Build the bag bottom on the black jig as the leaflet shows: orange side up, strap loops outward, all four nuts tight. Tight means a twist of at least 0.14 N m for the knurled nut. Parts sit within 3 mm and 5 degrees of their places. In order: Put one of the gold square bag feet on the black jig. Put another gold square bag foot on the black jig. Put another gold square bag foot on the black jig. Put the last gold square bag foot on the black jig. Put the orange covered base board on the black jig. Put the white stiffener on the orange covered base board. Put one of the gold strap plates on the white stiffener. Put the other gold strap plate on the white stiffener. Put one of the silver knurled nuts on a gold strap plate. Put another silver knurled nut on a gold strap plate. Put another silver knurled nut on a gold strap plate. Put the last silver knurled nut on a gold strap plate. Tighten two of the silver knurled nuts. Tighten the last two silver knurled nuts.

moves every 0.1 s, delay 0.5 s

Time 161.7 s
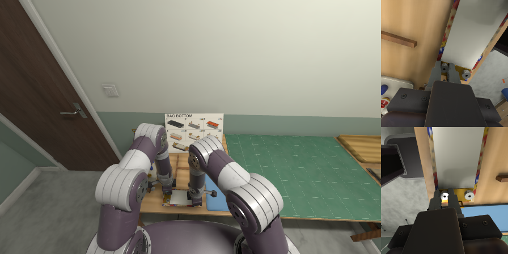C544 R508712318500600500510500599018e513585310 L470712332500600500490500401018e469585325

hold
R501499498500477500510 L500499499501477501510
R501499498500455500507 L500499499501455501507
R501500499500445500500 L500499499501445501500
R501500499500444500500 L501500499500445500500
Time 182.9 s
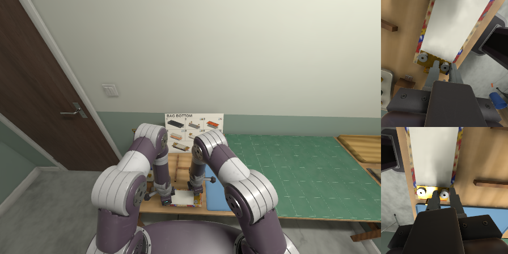C544 R509711331500600500477500597024e517586317 L470711319500600500523500403025e471584322

hold
R500499500500523500485 L500499499500522500485
R501499499501545499500 L501499499500545500500
R501499499501555499500 L501499499500555500500
R500499499500555500500 L500499499500555500500
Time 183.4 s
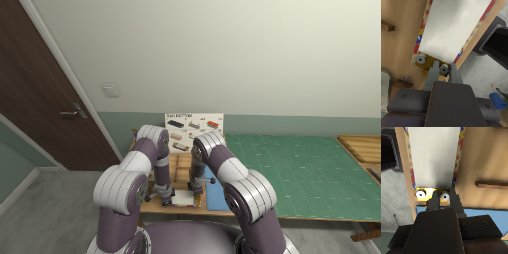C544 R508712331500600500477500597024e516586317 L470712319500600500523500403025e471585322

R500499499500556500500 L500499499500555500500
R500499499500556500500 L500499499500556500500
R500499499500555500500 L500499499500555500500
R500499499500552500500 L500499499500552500500
R500499498500533500500 L500499499500533500500
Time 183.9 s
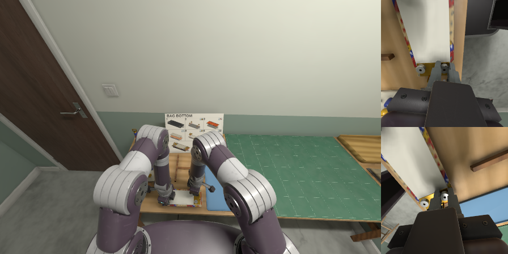C544 R508712331500600500545500589018e516586317 L470712319500600500455500411018e471585322

R500499498500513500500 L500499499500513500500
hold
hold
R500499498500477500510 L500499499500477500510
R500499498500455500507 L500499499501455500507
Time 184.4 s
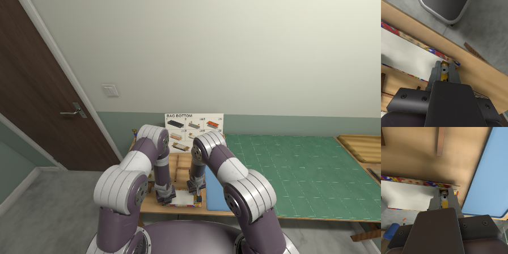C544 R508712331500600500598500521018e516586317 L470712319500600500402500479018e471585322

R500499499500444500500 L500499499501445500500
R500500500500444500500 L501499499500445500500
R500500500499444500500 L501499500500444500500
R500499500499445500500 L500499500500445500500
R501499499500444501500 L500499499500445500500
